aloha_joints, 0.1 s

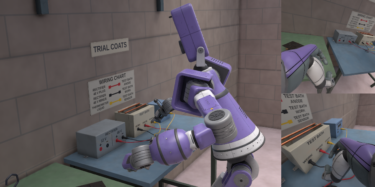R joints 44 66 -55 128 3 -95 159, 443 -339 126, 64 4 -77, 6 -100 -1, 13, tips 17 27 106, 17 67 108, 6 44 74, -10 40 66. L joints -57 58 58 105 -42 60 145, 246 394 178, -12 -70 -71, -99 17 0, 13, tips 18 -27 106, 18 -66 108, 6 -44 74, -10 -40 66. Torso joints 467. Base. Camera -218 1538 784, 36 -91 -23, -93 -35 -5
[-0.991, 1.011, 1.005, 1.836, -0.725, 1.039, 2.528, 0.13, 0.018, -0.027, 0.106, 0.018, -0.066, 0.108, 0.006, -0.044, 0.074, -0.010, -0.040, 0.066, 0.770, 1.148, -0.956, 2.239, 0.055, -1.660, 2.769, 0.13, 0.017, 0.027, 0.106, 0.017, 0.067, 0.108, 0.006, 0.044, 0.074, -0.010, 0.040, 0.066, 0.467, 0.000, 0.000, 0.000]

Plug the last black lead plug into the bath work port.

[-0.991, 1.012, 1.006, 1.836, -0.725, 1.039, 2.528, 0.13, 0.017, -0.028, 0.106, 0.018, -0.066, 0.108, 0.006, -0.044, 0.074, -0.010, -0.041, 0.066, 0.764, 1.164, -0.956, 2.260, 0.053, -1.656, 2.763, 0.13, 0.017, 0.027, 0.106, 0.017, 0.067, 0.108, 0.006, 0.044, 0.075, -0.010, 0.040, 0.066, 0.467, 0.000, 0.000, 0.000]
